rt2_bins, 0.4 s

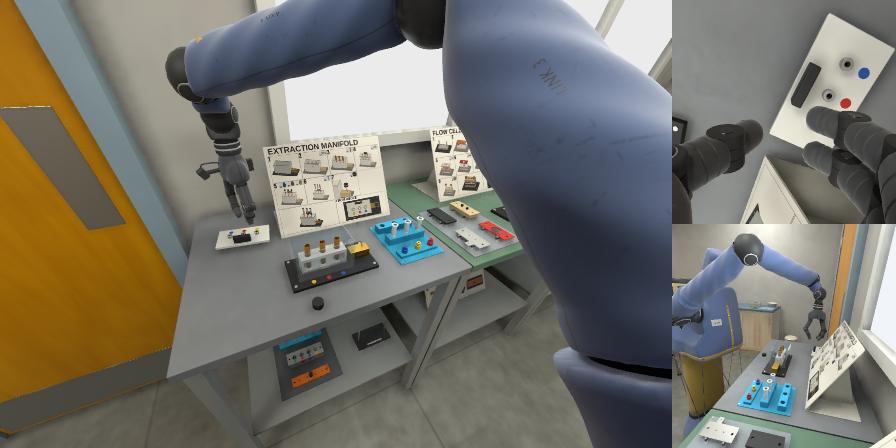R 717 248 1024, -1 -1 -100, 81 58 -1, 32, tips 0 -28 177, 15 26 178, -15 27 178. Base. Head -1 34. Camera 145 -3 1376, 82 -2 -57, -2 -100 0

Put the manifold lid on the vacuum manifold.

0 134 150 111 128 127 60 202 128 128 128 128 128 128 128 128 128 128 128 128 128 128
